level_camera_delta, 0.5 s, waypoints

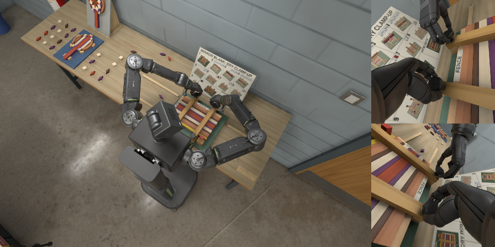R 190 1249 669, 1 100 -1, -72 1 70, 28, tips 13 19 104, 20 60 105, 5 59 105, -8 33 49, -18 33 44. L 66 1249 753, -2 100 0, -98 -2 -17, 28, tips 10 -19 104, 20 -60 105, 5 -60 105, -8 -33 49, -18 -34 45. Base. Camera 1355, 0 92 39, 100 0 0

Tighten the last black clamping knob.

R500500499500606500485t502524492i498487497m500489496r499502498l500501499 L501499501499605498485t504474491i499515496m500515495r499499498l500500499 B500500500
